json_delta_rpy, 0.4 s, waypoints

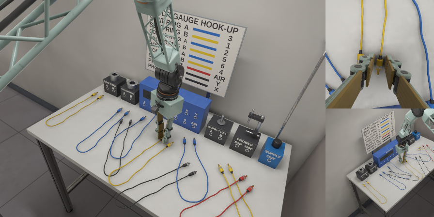R 833 -62 27, 0 0 -100, 30 95 0, 26. Base. Camera 193 -384 754, 70 37 -62, 52 -85 8

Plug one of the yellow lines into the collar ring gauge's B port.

{"arm": {"position": {"x": -0.3, "y": -0.2, "z": -1.0}, "rotation": {"roll": 0.0, "pitch": -0.2, "yaw": 0.0}, "grip": 0.00}, "base": {"forward": 0.1, "left": 0.0, "turn_left": 0.0}}
